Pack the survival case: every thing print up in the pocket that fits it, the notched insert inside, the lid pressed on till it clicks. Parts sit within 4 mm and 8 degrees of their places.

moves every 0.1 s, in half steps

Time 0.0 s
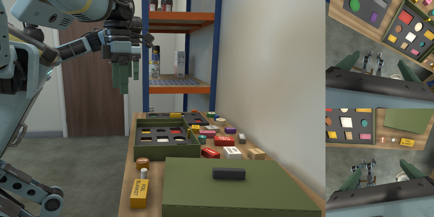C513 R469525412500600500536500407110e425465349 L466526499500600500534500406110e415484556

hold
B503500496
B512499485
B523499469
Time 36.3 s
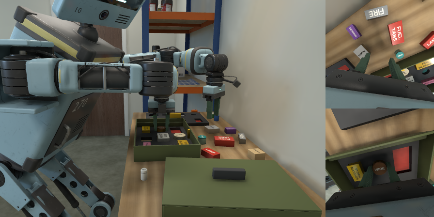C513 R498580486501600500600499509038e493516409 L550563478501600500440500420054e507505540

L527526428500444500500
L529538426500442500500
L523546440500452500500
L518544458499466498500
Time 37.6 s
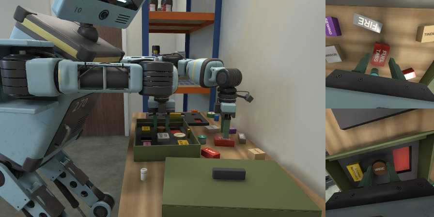C513 R498580486501600500600499509038e493516409 L558576458500600500488500401054e509513518

L497526499500502500500
L500526500
L500518500
L500508500
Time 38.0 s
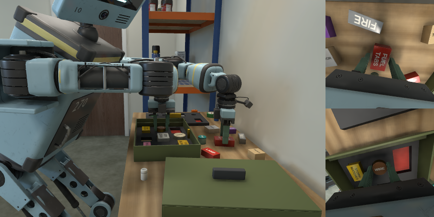C513 R498580486501600500600499509038e493516409 L558581458500600500487500401054e509516518

L500502500
L500500500500500500487
L500500500
hold
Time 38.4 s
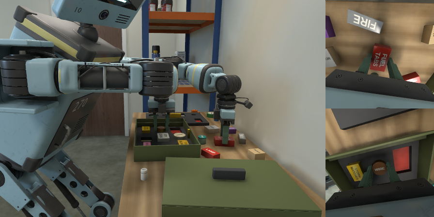C513 R498580486501600500600499509038e493516409 L558582458500600500487500401043e509516518

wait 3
L500492500
L499484503
L497468511
R500500500500500500504 L497456524
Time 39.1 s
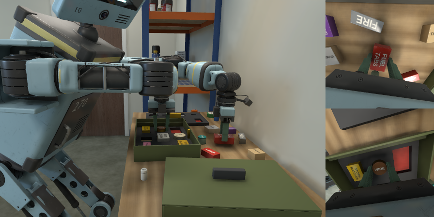C513 R498580486501600500600499509038e493516409 L557579459500600500487500401043e510514520

L494450546
R500498500 L490450566e496466573
R500492500 L488450580e491466583
R502480499 L488450586e485470585
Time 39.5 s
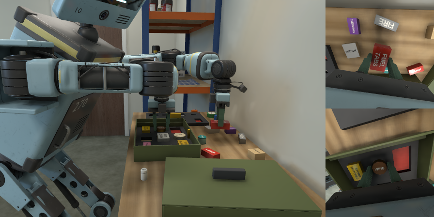C513 R498579486501600500600499509042e494516409 L555567473501600500487500401043e509507534

R510462493 L487450590e481472584
R524452484e501468485 L486452588
R545454471e502468479 L488460581
R565464460 L490472568
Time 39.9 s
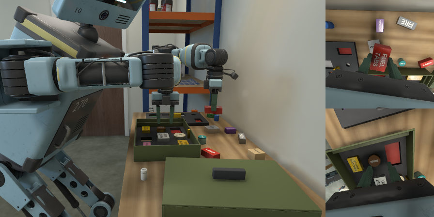C513 R502571484501600500600499509042e494510406 L553558490501600500487500401043e503502552

R582482448 L493492551
R588496447500498500500 L497510530
R590500446 L500514513
R587500445e500498481 L499512504
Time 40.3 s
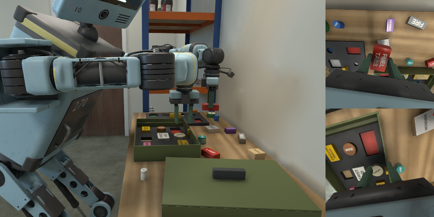C513 R520568472500600500600500510042e494511399 L552557500500600500487500401043e501502558

R578504450
R565510460 L500502500
R545524475
R525532486
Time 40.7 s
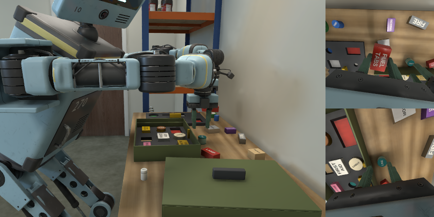C513 R537570462500600500600500510042e494512398 L552558500500600500487500401043e501503558

R509528495
R502518499
hold
hold
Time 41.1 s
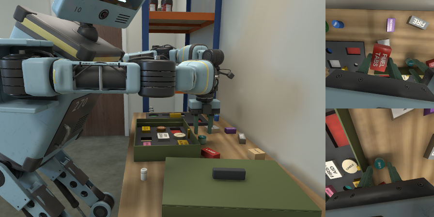C513 R538575461500600500600500510042e494515398 L552558500500600500487500401043e501503558

R500500500
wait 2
R499510498500498500500 L500490500500502500500
R499522498 L497480499500504500500
R499528498 L488480495500512500500
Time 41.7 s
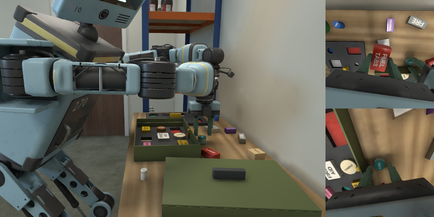C513 R538576461500600500599500511042e494516398 L551557500500600500486500401043e501502558

R500526500 L474486491500524500500
R498518501 L458492486500542500500
R498508501500500500487 L441496481500560500500
R500502500e499500498 L430500478500570500500e491498518
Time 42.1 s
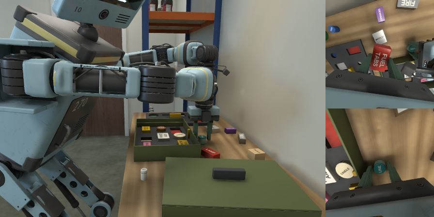C513 R538581461500600500599500511034e494519398 L542554497501600500456501410043e499502561

Re501494502 L426502478500574500500e488496514
L426510478501576502500e494502513
L426520478501576502500e498510507
L428536477500572500500e501518504
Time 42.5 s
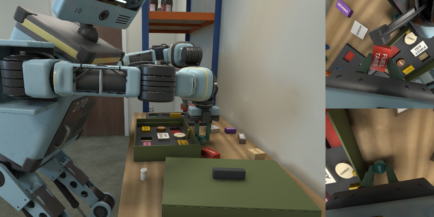C513 R538581461500600500599500511031e494518398 L528556492501600500418501443043e498502564

L434548477500568500500e503522501
L446556484501554502500e505524496
L465556488501538502500
L481554493500520500500
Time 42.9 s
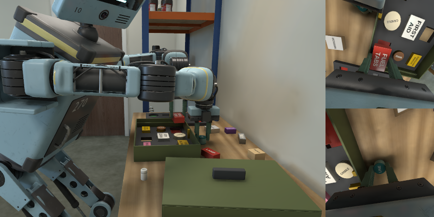C513 R538581461500600500599500511031e494518398 L515566488501600500401501486043e499507563

L493550498498508501500
L498534501
L500518500
L500506500
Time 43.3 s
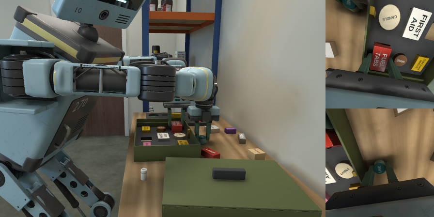C513 R538581461500600500599500511031e494518398 L513576487500600500400500493043e499512563

hold
hold
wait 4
R500492500 L502502499
R500480500 L501504497502498499500
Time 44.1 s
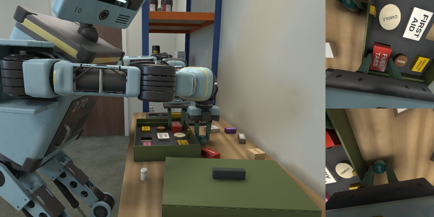C513 R538581461500600500599500511031e494518398 L513576487501600500400500493043e499512563

R500464500 L499508498
R499452498 L500512500
R497446497 L500514500
R489448493 L500514500
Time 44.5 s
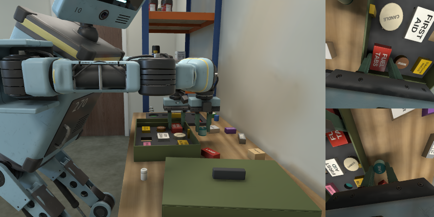C513 R538571461500600500599500511031e494513397 L513579487501600500400501492043e500513562

R473458481 L500512500
R454472468e496476447 L500508500
R435486456e492482429
R421496450e487490420 Le500496500
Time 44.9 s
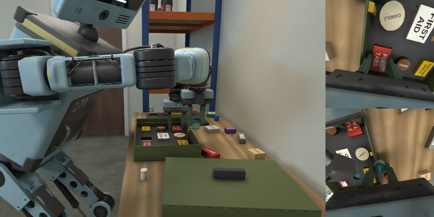C513 R528564454501600500599499511031e493508385 L513580487501600500400501492043e500514562

R415504445
R415508445499502503500
R420526448499502503500
R430536453
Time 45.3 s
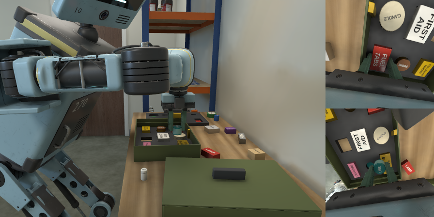C513 R511567442501600500599499510031e489509368 L513580487501600500400501492043e500514562

R447544467
R466542479e490516474
R484530490
R495514497
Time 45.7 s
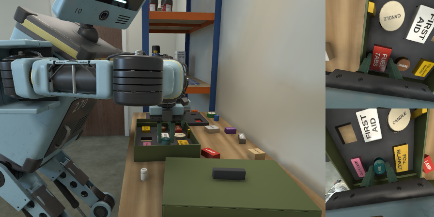C513 R502575437501600500600499510031e486512362 L513580487501600500400501492043e500514562

R500506500
hold
hold
hold
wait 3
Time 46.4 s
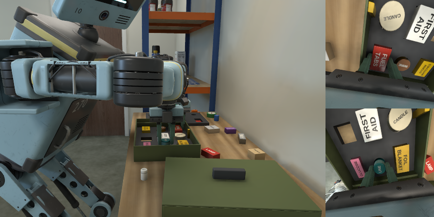C513 R502576437501600499600499510031e486513362 L513580487501600500400501492043e500514562

R501502502 L500500500500500500504
R499506503
R499510503 L500490500
R501512502 L500478500
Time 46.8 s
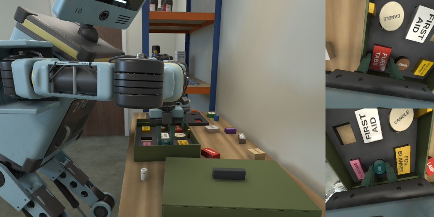C513 R502577438501600499599499510031e487514362 L513579487501600500400501492047e500513562

R500514500 L502460499
R500514500 L504448494
R500512500 L515442482
R500508500 L531442467e514468466
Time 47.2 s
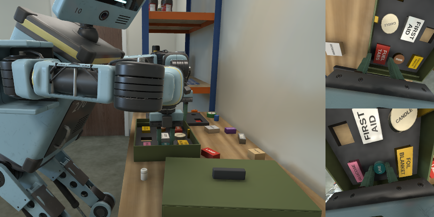C513 R502580438501600499599499510031e487515363 L516567485501600500400501492047e500509561

L547450451500502500500e520472452
L556464444e523482440
L547482451e520488443
L535498464
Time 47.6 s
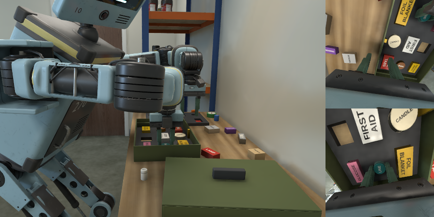C513 R502580437501600499600499510031e487515363 L526561474501600501400501493047e505504549

R500500500 L519510481
L509514495
L502510499
hold
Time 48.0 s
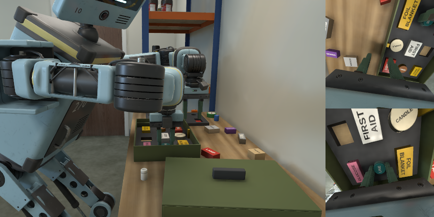C513 R502580438501600499599499510031e487516363 L528563472501600500400501493047e506505546

hold
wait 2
R500500500500500500504
hold
hold
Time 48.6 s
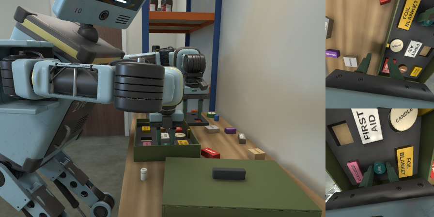C513 R502580437501600499599499510035e487516363 L528563472501600500400501493047e506505546

hold
R500496500
R500488500
R500472500
R500456500500498500500
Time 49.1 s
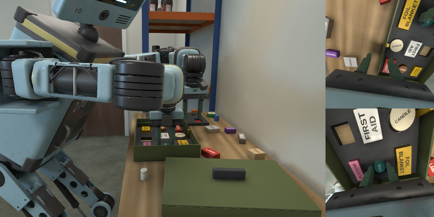C513 R502577437501600499600499510035e487514362 L528563472501600500400501493047e506505546

R500448500
R499446498
R499450498
R500464500e498474501
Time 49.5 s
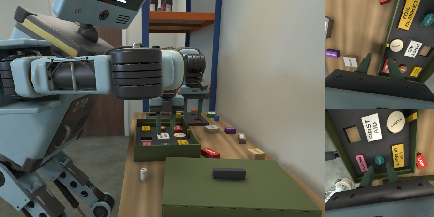C513 R502566437501600500599499511035e486508362 L528563472501600500400501493047e506505546

R500478500
hold
hold
hold
hold
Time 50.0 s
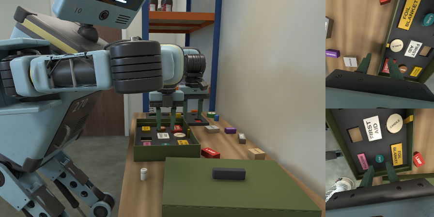C513 R502563437500600500599500511035e486506362 L528563472501600500400501493047e506505546

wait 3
B500499503
B499497512
B499493525
B499490537
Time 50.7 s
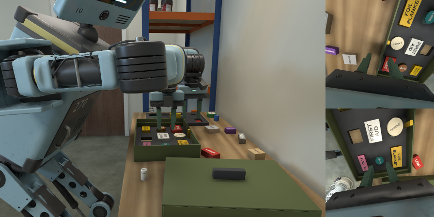C513 R503563440500600499599500515035e489506364 L527563476501600500401501489047e502505549

B499487548
B499485558
B499482566
B499481570
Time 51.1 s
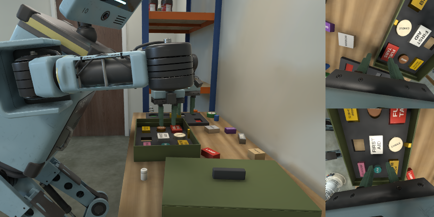C513 R504563451500600500595500531035e504506374 L522563491501600500404501472047e484505559

B499481573
B499481573
B499481572
B499482568
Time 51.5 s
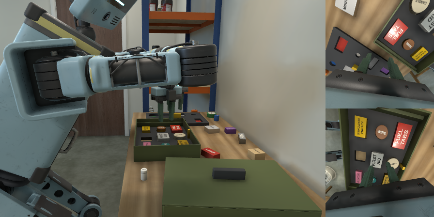C513 R503563466501600500586500552035e520506391 L511563509501600501413501451047e460505567

B499483561
B499486553
B499489543
B499492531
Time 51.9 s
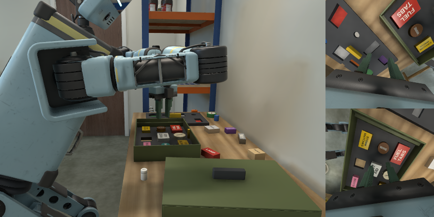C513 R500563476501600500577500564035e529506406 L502563519501600501421501438047e440505569

B500495518
hold
hold
hold
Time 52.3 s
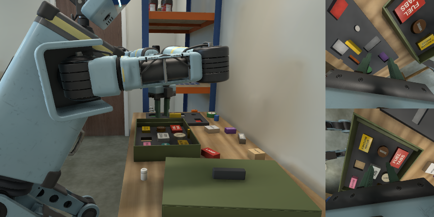C513 R499563479501600500574500568035e531506409 L499563522500600501424501435047e437505569

hold
hold
hold
R505500496500500500515 L503500501500498500483
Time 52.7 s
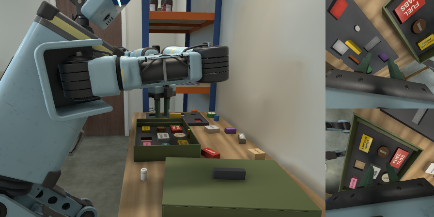C513 R499563479501600500574500568035e531506409 L499563522500600501424501435047e437505569

R512498492500502500500 L504498505500492500500
R530498482500506500500 L513498513500480500500
R551500469500510500500 L522498522500466500500
R570500457500512500500 L529500531500452500500
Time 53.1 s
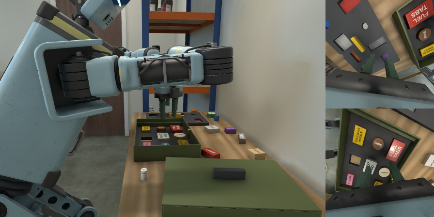C513 R508563474501600500577500564050e532507402 L502563526500600501438501421030e438505568

R582500447500514500500 L536502539500442500500
R587500445500516500500e501500424 L539504542499436498500e508502493
R589500444500516500500e496498430 L541508542499436498500e513498489
R589498444500516500500e494500435 L538518540500442500500
